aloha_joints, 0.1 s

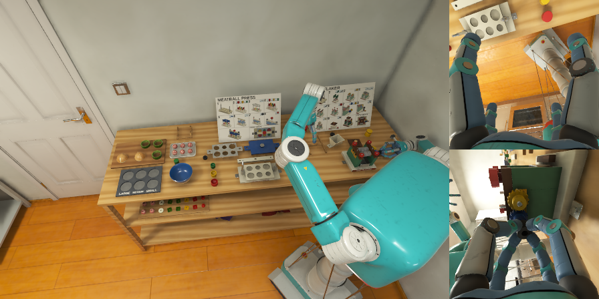R joints -6 51 21 38 123 -109 106, 246 -577 90, 48 85 -21, -70 22 -68, 13, tips 0 -13 121, 13 0 122, 0 13 122, -13 0 122. L joints 109 16 -71 59 -75 99 -24, 468 -39 416, 0 0 -100, -1 -100 0, 126, tips 0 73 123, 73 0 123, 0 -73 123, -73 0 123. Torso joints 597. Base. Camera 31 678 1211, 54 -36 -76, -59 -81 -4
[1.906, 0.283, -1.244, 1.031, -1.307, 1.733, -0.413, 1.00, 0.000, 0.073, 0.123, 0.073, 0.000, 0.123, 0.000, -0.073, 0.123, -0.073, 0.000, 0.123, -0.109, 0.882, 0.362, 0.668, 2.139, -1.896, 1.855, 0.10, 0.000, -0.013, 0.121, 0.013, 0.000, 0.122, 0.000, 0.013, 0.122, -0.013, 0.000, 0.122, 0.597, 0.000, 0.000, 0.000]

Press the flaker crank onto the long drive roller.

[1.906, 0.284, -1.244, 1.032, -1.307, 1.733, -0.412, 1.00, 0.000, 0.073, 0.123, 0.073, 0.000, 0.123, 0.000, -0.073, 0.123, -0.073, 0.000, 0.123, -0.121, 0.874, 0.366, 0.696, 2.142, -1.884, 1.866, 0.00, 0.000, 0.014, 0.101, -0.025, 0.000, 0.087, -0.001, -0.024, 0.090, 0.025, 0.000, 0.086, 0.597, 0.000, 0.000, 0.000]
